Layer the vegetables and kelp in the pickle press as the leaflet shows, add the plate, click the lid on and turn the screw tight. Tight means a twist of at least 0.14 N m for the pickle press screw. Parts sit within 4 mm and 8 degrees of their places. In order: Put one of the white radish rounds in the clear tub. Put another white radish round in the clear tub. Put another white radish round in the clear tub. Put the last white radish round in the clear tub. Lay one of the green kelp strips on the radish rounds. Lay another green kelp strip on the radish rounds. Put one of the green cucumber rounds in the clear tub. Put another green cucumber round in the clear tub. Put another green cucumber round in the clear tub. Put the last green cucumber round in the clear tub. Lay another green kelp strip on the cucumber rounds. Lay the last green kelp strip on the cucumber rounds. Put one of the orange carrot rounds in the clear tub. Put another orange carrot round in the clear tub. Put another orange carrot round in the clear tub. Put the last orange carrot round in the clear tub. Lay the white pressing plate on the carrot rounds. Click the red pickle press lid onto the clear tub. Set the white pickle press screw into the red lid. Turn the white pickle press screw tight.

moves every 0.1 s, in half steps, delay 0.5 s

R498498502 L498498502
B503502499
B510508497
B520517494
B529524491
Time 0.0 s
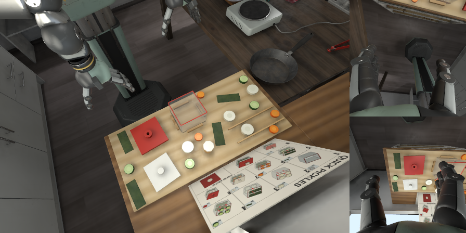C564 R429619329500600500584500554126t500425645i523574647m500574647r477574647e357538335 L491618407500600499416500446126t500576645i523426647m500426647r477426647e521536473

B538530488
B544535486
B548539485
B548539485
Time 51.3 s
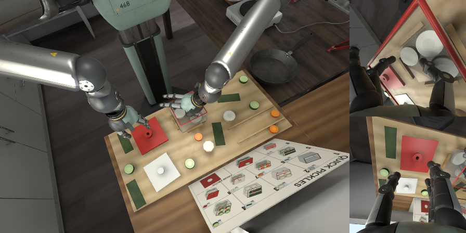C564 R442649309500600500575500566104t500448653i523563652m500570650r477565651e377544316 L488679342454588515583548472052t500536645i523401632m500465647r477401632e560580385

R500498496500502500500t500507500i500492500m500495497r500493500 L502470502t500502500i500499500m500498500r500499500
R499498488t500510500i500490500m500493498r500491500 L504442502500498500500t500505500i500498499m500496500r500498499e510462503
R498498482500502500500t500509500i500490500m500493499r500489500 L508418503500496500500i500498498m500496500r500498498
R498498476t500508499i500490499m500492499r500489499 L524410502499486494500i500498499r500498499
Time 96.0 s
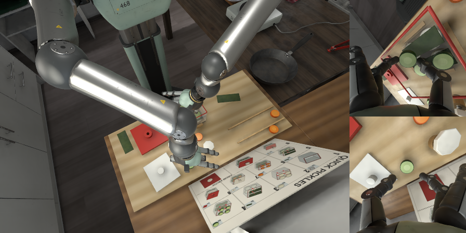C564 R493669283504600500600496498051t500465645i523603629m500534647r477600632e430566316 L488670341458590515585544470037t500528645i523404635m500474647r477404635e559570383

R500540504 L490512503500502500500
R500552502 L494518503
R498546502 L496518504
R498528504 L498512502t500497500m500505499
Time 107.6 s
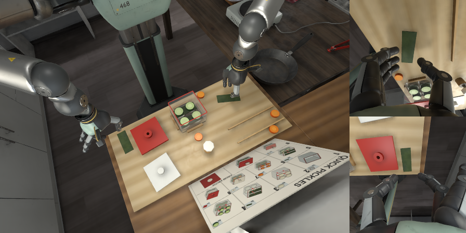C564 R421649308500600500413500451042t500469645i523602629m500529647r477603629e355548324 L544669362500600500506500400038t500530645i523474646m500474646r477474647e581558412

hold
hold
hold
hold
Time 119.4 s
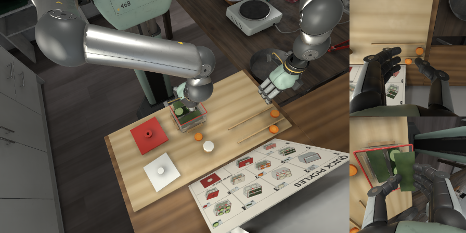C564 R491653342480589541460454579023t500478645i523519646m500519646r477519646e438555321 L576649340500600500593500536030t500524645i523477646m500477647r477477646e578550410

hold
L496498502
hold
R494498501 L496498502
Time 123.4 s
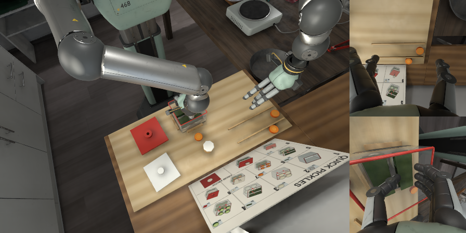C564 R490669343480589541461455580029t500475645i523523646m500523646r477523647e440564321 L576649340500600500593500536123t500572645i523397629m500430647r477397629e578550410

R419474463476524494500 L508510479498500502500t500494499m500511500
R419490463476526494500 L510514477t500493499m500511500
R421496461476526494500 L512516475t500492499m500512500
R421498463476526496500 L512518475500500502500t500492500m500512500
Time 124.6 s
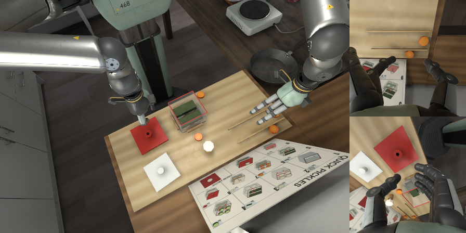C564 R451647323500600503498497600029t500475645i523523646m500523646r477523647e383547314 L582657326498600500593502536060t500545645i523397629m500467647r477397629e570558395

L503522488t500499500m500499500
L503520492t500496500i500501500m500502500r500501501
L500516496t500499500i500499499m500498500r500498499
L500514500t500499500i500499499m500500501
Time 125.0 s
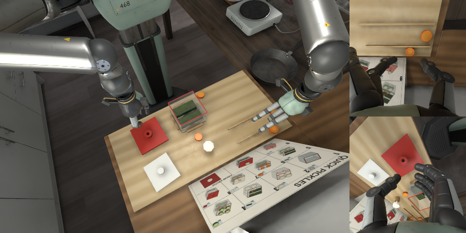C564 R448648322500600500502500600029t500475645i523523646m500523646r477523647e382547314 L585663322497600499593504536049t500537645i523397629m500470646r477397629e566563390

L500510502t500498500i500496496m500497500
L500506504
L500502504m500499500
Li500496496
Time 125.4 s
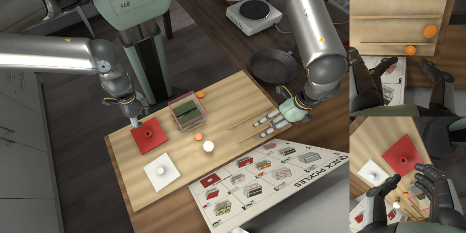C564 R448649322500600500502500600029t500475645i523523646m500523646r477523647e382548314 L586668319497600499593503536046t500535645i523400631m500472646r477398630e563568386

Li500496496
hold
hold
hold
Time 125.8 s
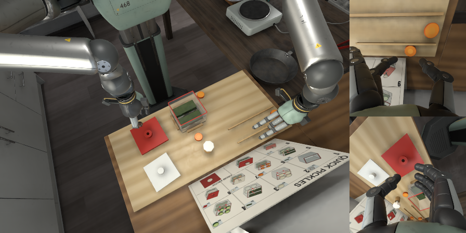C564 R449649322500600500502500600029t500475645i523523646m500523646r477523647e382547314 L586670319497600499593503536047t500534645i523400632m500469646r477398630e562569386

hold
R500498502 L500498504
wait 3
R500498504 L503510508500498502500
L507522511
L505540508
L500554504
L498548504
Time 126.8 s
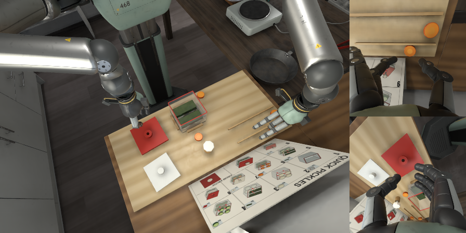C564 R449648322500600500502500600029t500475645i523523646m500523646r477523647e382547314 L586670319497600499593503536047t500533645i523400632m500469647r477398630e562569386

L496530504
L498512504
hold
hold
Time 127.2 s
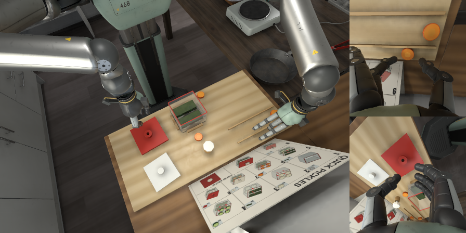C564 R449648322500600500502500600029t500475645i523523646m500523646r477523647e382547314 L588679320496600499593504537046t500533645i523400632m500469647r477398630e561576385

hold
L496500504t500498500i500497497m500502500
L494498501i500498498m500504499
Lt500496499i500500499m500505499r500502502
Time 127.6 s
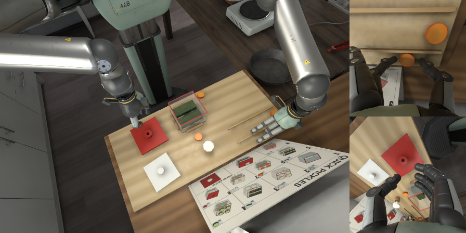C564 R449648322500600500502500600029t500475645i523523646m500523646r477523647e382547314 L587683320496600499593504537046t500533645i523400632m500469647r477398630e559579384

Lt500496499i500501501m500505499r500504503
Lt500496499i500501501r500504504
Lt500497500m500503500
L498498506t500497500i500501500m500503500r500504503
Lt500499501i500495495m500501501r500495496
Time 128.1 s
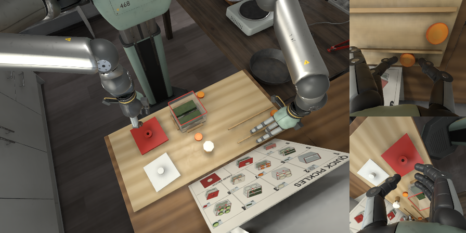C564 R449648322500600500502500600029t500475645i523523646m500523646r477523647e382547314 L587683319496600499593504537042t500532645i523402633m500472646r477398630e559579384

Lt500496501m500503501
Li500494495m500499501
Lt500499500m500501500
Lt500498499i500502502m500505498r500501500
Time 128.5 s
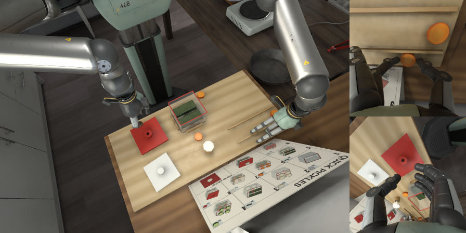C564 R449648322500600500502500600029t500475645i523523646m500523646r477523647e382547314 L587683319496600499593504537034t500528644i523403634m500476646r477403634e559579384

Li500505505m500506498r500503502
L498496504t500496499i500506505m500507499r500504503
L498484504i500506505m500505499
L496466504r500499499
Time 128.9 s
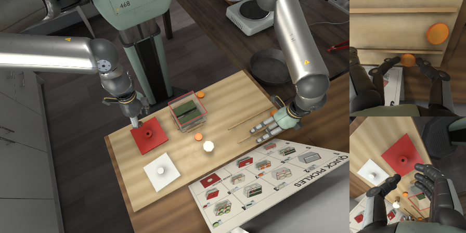C564 R449648322500600500502500600029t500475645i523523646m500523646r477523647e382547314 L587683319496600498593504537033t500527645i523398629m500475647r477398630e559579384

L488438505500496500500i500504503
L475416508500494502500
L455410510498488506500
L439414515497484508500
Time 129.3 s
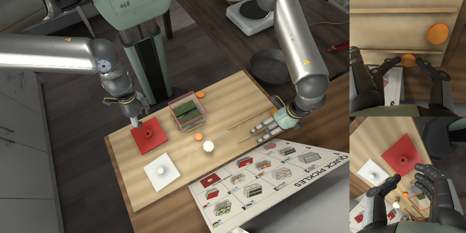C564 R449648322500600500502500600029t500475645i523523646m500523646r477523647e382547314 L587682319496600499593504537031t500527645i523403634m500477647r477406636e560578384

L426422516497482508500
L416436515497478508500
L408456516497476510500
L402474516495474510500
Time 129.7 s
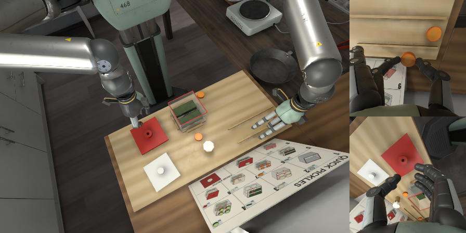C564 R449648322500600500502500600029t500475645i523523646m500523646r477523647e382547314 L581667320494600497591506542031t500526645i523407637m500477647r477407637e567566390

L398490518493474509500
L398496518491474509500
L398498518491474509500
L400500518491474509500e507516509
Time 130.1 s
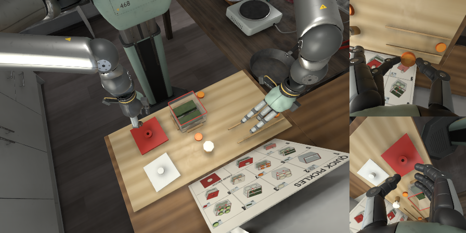C564 R449648322500600500502500600029t500475645i523523646m500523646r477523647e382547314 L563653323489599492582513556031t500526645i523407637m500477647r477407637e574560400

L398500518491474509500e502514500
L396498517491472509500e497518492
L398498518489472507500e488518481
L398502518489474507500
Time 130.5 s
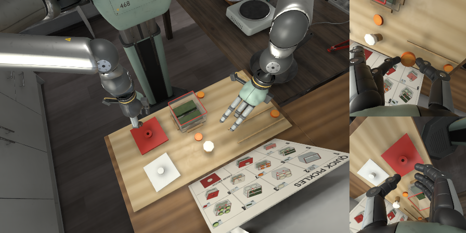C564 R449648322500600500502500600029t500475645i523523646m500523646r477523647e382547314 L541652326485597483568522570031t500526645i523407637m500477647r477407637e577564405

L396508515489474507500
L400520516490474505500
L415542513490478503500
L433558512492484503500
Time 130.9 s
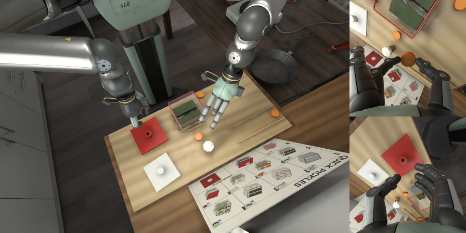C564 R449648322500600500502500600029t500475645i523523646m500523646r477523647e382548314 L518652329483595473551532580031t500526645i523407637m500477647r477407637e577567404

L459552509496490504500e478536478
L484536505
L496516504498498500500
L500508504
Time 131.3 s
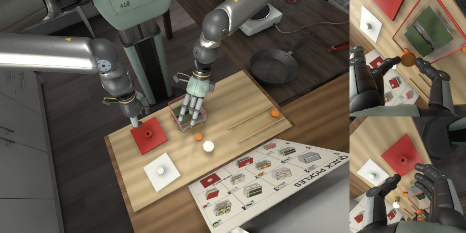C564 R449648322500600500502500600029t500475645i523523646m500523646r477523647e382548314 L497657332486592463534540585031t500526645i523407637m500477647r477407637e570574394

R500498502 L500500502
hold
hold
hold
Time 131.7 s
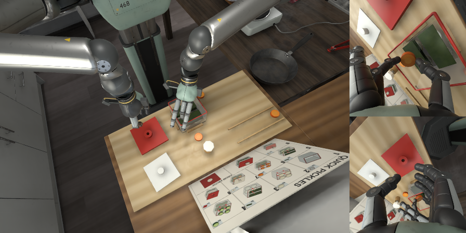C564 R449648322500600500502500600029t500475645i523523646m500523646r477523647e382547314 L491665333486591460529542586031t500526645i523407637m500477647r477407637e566579391

hold
hold
L502498502
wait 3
L498502498
L499508494
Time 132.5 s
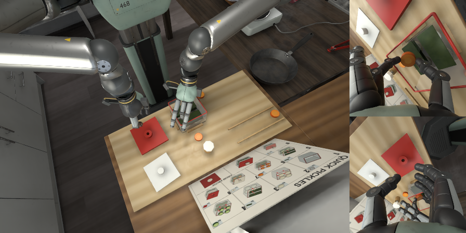C564 R449648322500600500502500600029t500475645i523523646m500523646r477523647e382547314 L491666333486591460529542586031t500526645i523407637m500477647r477407637e567580391

L497516494
L496522496
L498520500
L500512502t500498499i500501501m500504499r500498498
L500506504t500499500i500501500m500501500r500499499
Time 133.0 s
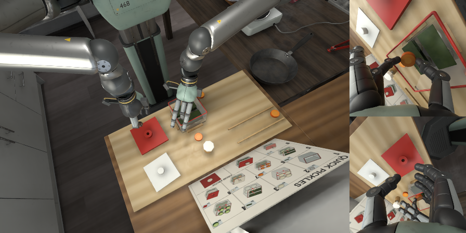C564 R449648322500600500502500600029t500475645i523523646m500523646r477523647e382547314 L491666332486591460529542586031t500526645i523407637m500477647r477407637e566580391

Lt500501500i500500499m500499500r500499500
Li500499499
Lt500501500m500499500
Lt500502500i500499500m500499500r500499499
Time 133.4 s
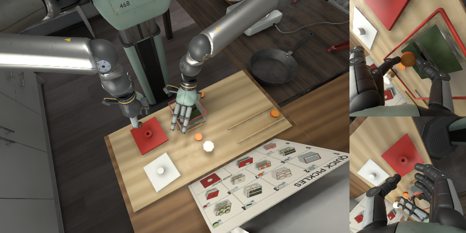C564 R449648322500600500502500600029t500475645i523523646m500523646r477523647e382547314 L491671331487591460529542586031t500526645i523407637m500477647r477407637e565583391

hold
Lt500501500i500499499m500498500r500497498
Li500495496r500494495
Lt500499500i500493494r500493494
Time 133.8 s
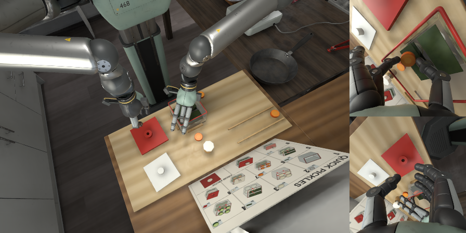C564 R449648322500600500502500600029t500475645i523523646m500523646r477523647e382547314 L491671331487591460529542586034t500527645i523407636m500476647r477408638e565583391

Li500493495r500495496
Rr500501500 Li500495496r500493494
Rt500493502i500510502m500508502r500511503 Lr500493494
Rt500476505i500537503m500524505r500538503 Lr500496496
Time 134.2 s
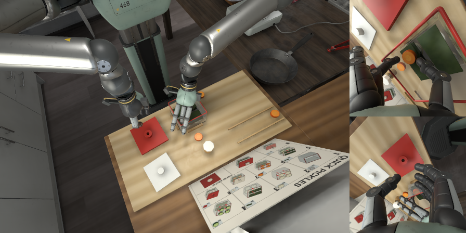C564 R449648322500600500502500600029t500475645i523523646m500523646r477523647e382547314 L491671331487591460529542586036t500529645i523406636m500474647r477405636e565583391

Rt500463504i500564492m500538503r500564492
Rt500459499i500566482m500539499r500560485
Rt500469496m500530495r500539484
hold
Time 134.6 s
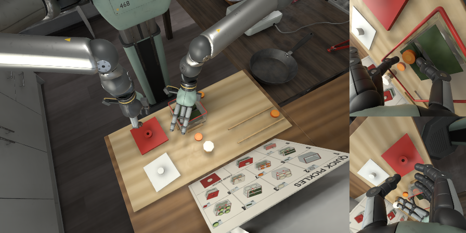C564 R449648322500600500502500600030t500475645i523523647m500523646r477523647e382547314 L491671331487591460529542586037t500528645i523398630m500474647r477400632e565583391

Rt500487496i500508493r500511492
Rt500493497r500508494
Rt500496499r500507495 L500496502
Rm500501500 L500484502
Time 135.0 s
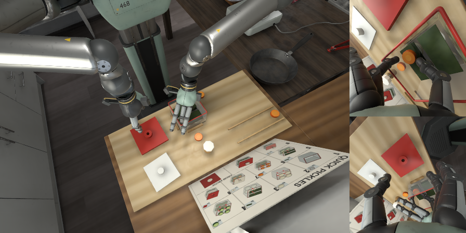C564 R449648322500600500502500600104t500440649i523589640m500562650r477586641e382547314 L491671331487591460529542586037t500528645i523398629m500474647r477398629e565583391

R502498504t500502500m500498500 L502468502
R505498508t500506500m500494500 L511442507502500498500
R515498513t500509499m500491500 L523420514504500498500e511440507
R528498524t500510499m500490500 L542416524508500497500
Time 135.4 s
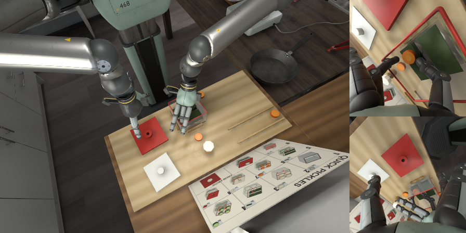C564 R449648322500600500502500600126t500425645i523599632m500573646r477600631e382547314 L491671331487591460529542586037t500528645i523398629m500474647r477397629e565583391

R541498534t500510499m500489500 L563426533510500495500
R553498543t500509500m500489500e565496493 L579448541514500495500
R562500547502500500500t500507500m500489500e577494496 L589470546516500495500
R564500550t500506500m500489500 L593488546516500495500
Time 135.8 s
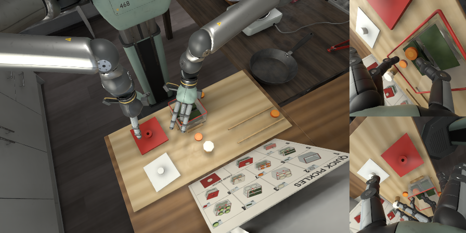C564 R450648322500600500502500600123t500428646i523599633m500569647r477601630e384548314 L493662332487591461529541586036t500528645i523398629m500473647r477397629e567575391

R562500549t500506500m500489500 L590496548519500494500e530472555
R560498549t500507500m500488500 L589498546519500494500e522464550
R558498549502500500500t500508500m500488500 L587496545517500493500e522466552
R560498549t500509500m500488500 L587498545516500495500e516464549
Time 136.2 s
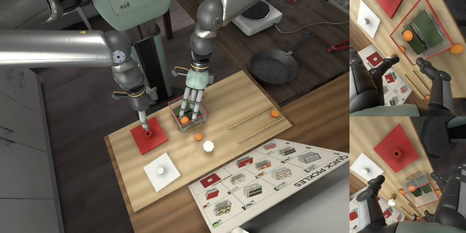C564 R459648330500600500502500600098t500440645i523599633m500556647r477601631e397547313 L507648339490594469530533589036t500528645i523398629m500473647r477397629e576565402

R562498549t500509500m500490500 L591498546516498495500e510458545
R560500549t500509500m500495500 L591498546517498493500e509472539
R560498547502500498500t500509500m500496500 L585496543517500493500e505478531
R560500547t500509500m500498500 L571498536514500495500e500478520
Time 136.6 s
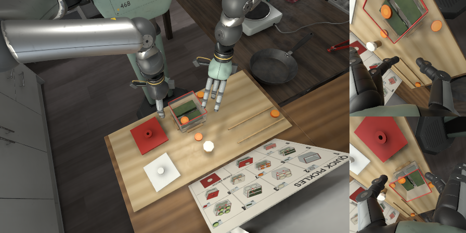C564 R473649340500600501502499600079t500446645i523599633m500543647r477601631e414547314 L527648349493598481531520593036t500528645i523398629m500473647r477397629e582559415

R560498547t500509500 L554498529510500495500e501482516
R558502547t500501499m500496499 L531502519506500497500e500496504
R556508547t500502499i500501499m500494499r500499501 L511506509504500498500
R549520542502500500500t500502500i500504497m500501500r500501499 L500504502
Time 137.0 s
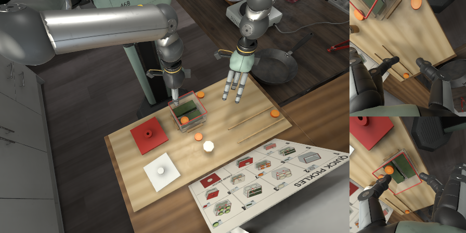C564 R487649350500600502502498600059t500455645i523599633m500533647r477601631e430548319 L547648359497600493532508595036t500528645i523398629m500473647r477397629e584552425

R541534534t500501500m500501500 L498502500
R528550522t500504500i500502498m500498500r500500499
R513562513t500501500i500502498m500502500r500502498
R503562506m500501500
